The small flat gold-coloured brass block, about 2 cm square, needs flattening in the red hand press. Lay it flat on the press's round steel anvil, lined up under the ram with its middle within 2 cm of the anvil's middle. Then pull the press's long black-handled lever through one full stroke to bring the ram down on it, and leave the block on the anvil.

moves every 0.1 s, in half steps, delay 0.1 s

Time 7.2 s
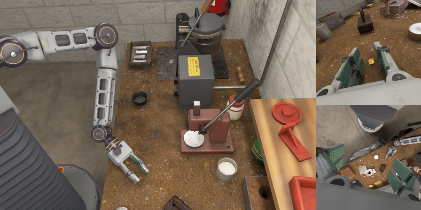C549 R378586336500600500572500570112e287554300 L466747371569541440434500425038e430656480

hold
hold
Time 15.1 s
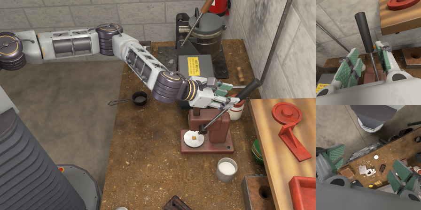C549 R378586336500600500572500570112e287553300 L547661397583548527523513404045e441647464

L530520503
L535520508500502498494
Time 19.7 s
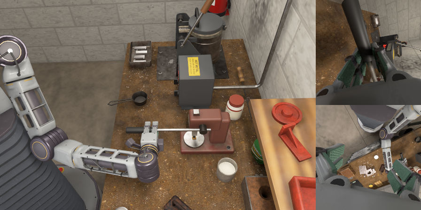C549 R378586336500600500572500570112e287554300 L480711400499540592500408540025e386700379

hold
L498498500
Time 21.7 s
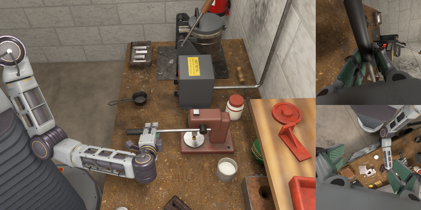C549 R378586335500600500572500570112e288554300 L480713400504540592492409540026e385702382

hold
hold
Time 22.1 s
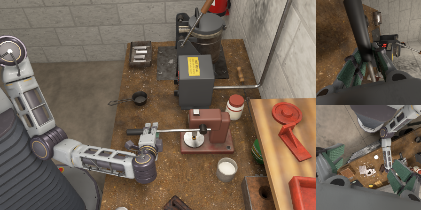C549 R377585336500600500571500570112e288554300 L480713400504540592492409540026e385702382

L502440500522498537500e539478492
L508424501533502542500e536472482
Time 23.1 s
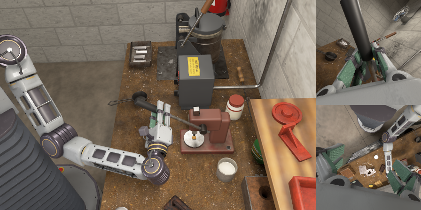C549 R378586336500600500572500570112e287554300 L492679400508490599562423487025e396698382

L556442501527530543500
L560446501525532543500
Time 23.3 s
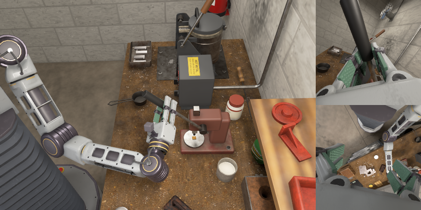C549 R378586336500600500572500570112e287554300 L498673400520482596572436473025e395699383

L563452499523534543500
L566456500519536543500
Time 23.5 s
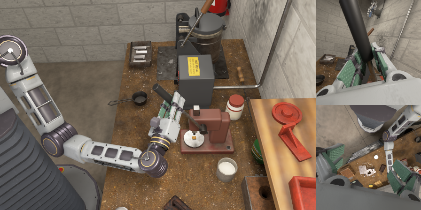C549 R378586336500600500572500570112e287554300 L505668400534479592578452460025e394700384

L568464500515538542500
L570468500511540544500
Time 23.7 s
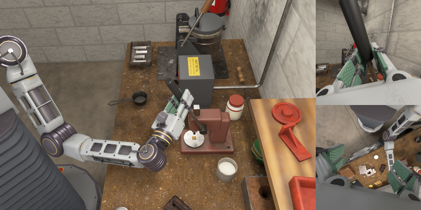C549 R378586336500600500572500570112e287554300 L513664400548481585579468448025e393701385

L568476500507538541500
L566482502506536539500
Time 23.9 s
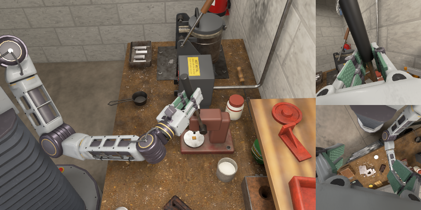C549 R378586336500600500572500570112e287554300 L521662399563487577575484436025e393700383

L562486501502534534500
L558490503498532532500
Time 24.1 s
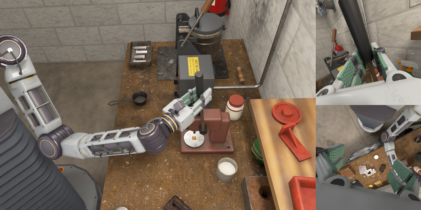C549 R378586336500600500572500570112e287554300 L529661399573497568568497427025e394697380

L552494504497528530500
L550498504495526530500e541466491
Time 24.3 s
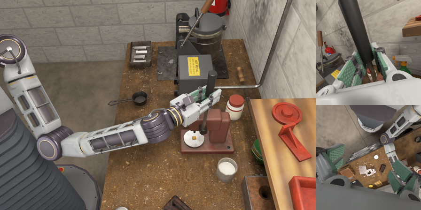C549 R378586336500600500572500570112e287554300 L536661399581507559558505419024e396693376

L552502506493526529500e550464500
L552504506493528529500e557464509
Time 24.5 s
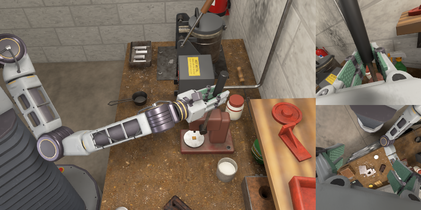C549 R378586336500600500572500570112e287554300 L542662399584518551550511414024e400689374

L545504507491524527500e555466512
L535504508490518521500e551470514
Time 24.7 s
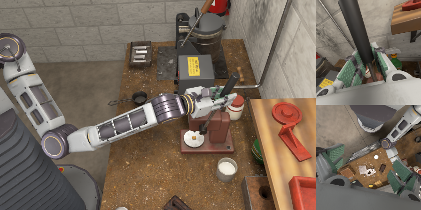C549 R378586336500600500572500570112e287553300 L548664398586530541539514409025e405685374

L525498509490512515500e545486527
L515494508493510509519e539504545
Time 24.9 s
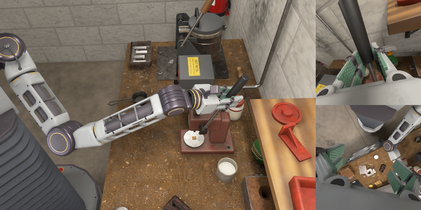C549 R378586336500600500572500570112e287553300 L552666398586539534531515406025e410682375

L509492509495506505500e531508544
L505490509496504504500e525502531
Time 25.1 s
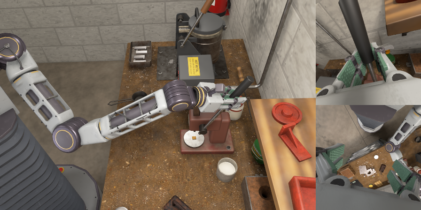C549 R378586336500600500572500570112e287554300 L555667398585544530526514405025e414683380

Le514500516
L494494501
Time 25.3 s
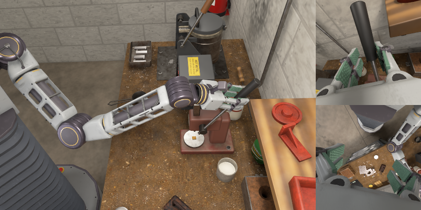C549 R378586336500600500571500570112e287553300 L556667399584546528525513404044e416683383

hold
hold
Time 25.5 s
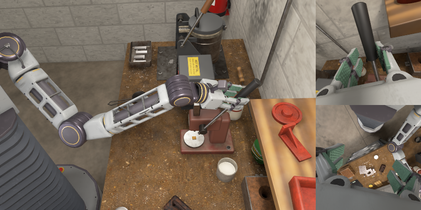C549 R378586336500600500571500570112e287553300 L556667399584546527524513404044e417684384

hold
hold
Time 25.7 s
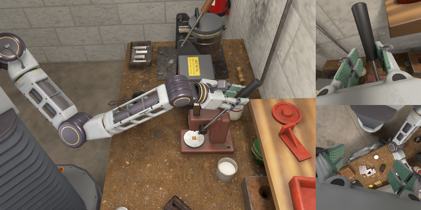C549 R378586336500600500572500570112e287554300 L556667399584546527524513404044e416684384

hold
hold
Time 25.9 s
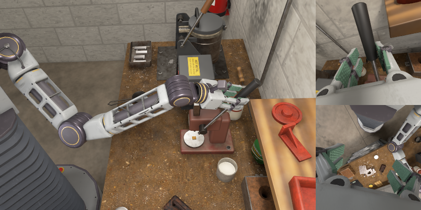C549 R378586336500600500572500570112e287553300 L556667399585546527524513404044e416684384

L486490496
L473482493500500500503e492508499
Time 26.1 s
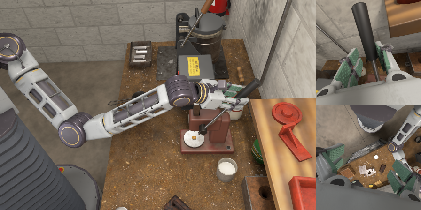C549 R378586336500600500572500570112e287553300 L556667399585546527524513404044e416684384

L453470486e486516502
L438462481500500500515e480522502
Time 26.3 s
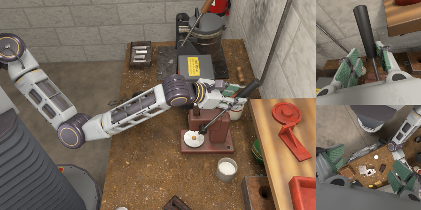C549 R378586336500600500571500570112e287554300 L552665398584546527524513404047e415685384

L420454475e474524501
L409450469500500500540e472526501
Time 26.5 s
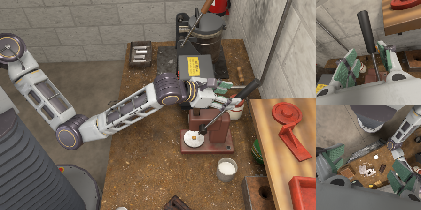C549 R378586336500600500571500570112e287554300 L545661396585546527524513404060e413687384

L413450470500500500540e476520501
L424458475500498500540e482514500
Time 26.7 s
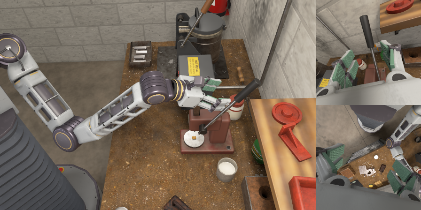C549 R378586336500600500572500570112e287554300 L536656393585546527524513404076e409691384

L453472485500498500527e492506499
hold
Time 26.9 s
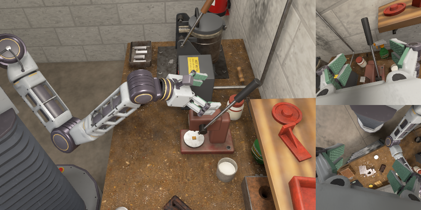C549 R378586336500600500572500570112e287554300 L529652390585545528525512404112e407693384

hold
hold
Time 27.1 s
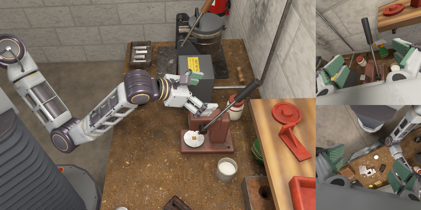C549 R378586336500600500572500570112e287554300 L528652390585546528525513404112e406693384

hold
hold
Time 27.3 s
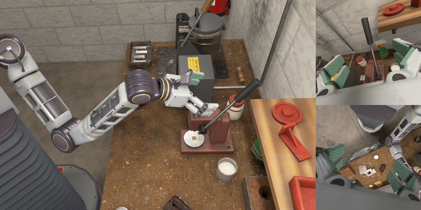C549 R378586336500600500572500570112e287554300 L529652390584546528525513404112e407693384

hold
hold
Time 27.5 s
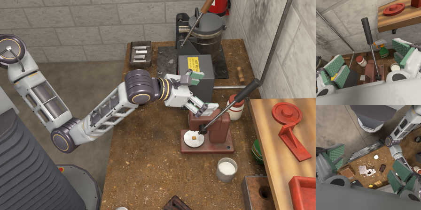C549 R378586336500600500572500570112e287554300 L528652390584546528525513404112e407693384

hold
hold
hold
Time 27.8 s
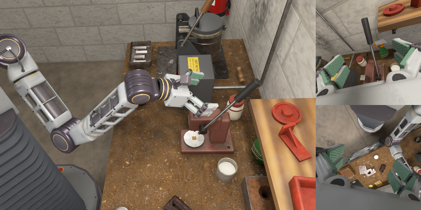C549 R378586336500600500572500570112e287554300 L528652390584546528525513404112e407693384

hold
hold
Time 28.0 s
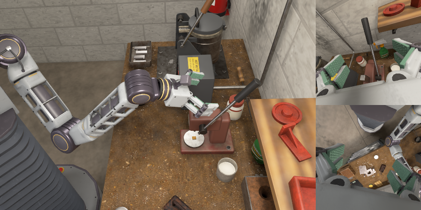C549 R378586336500600500572500570112e287554300 L528652390584546528525513404112e407693384

hold
hold
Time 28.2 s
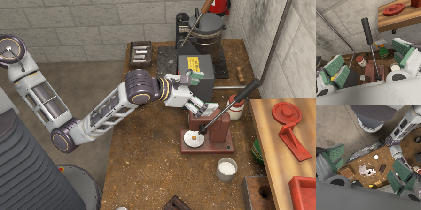C549 R378586336500600500572500570112e287554300 L528652390584546528525513404112e407693384

hold
hold
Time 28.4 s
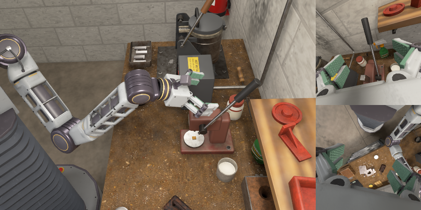C549 R378586336500600500572500570112e287554300 L528652390584546528525513404112e407693384

done
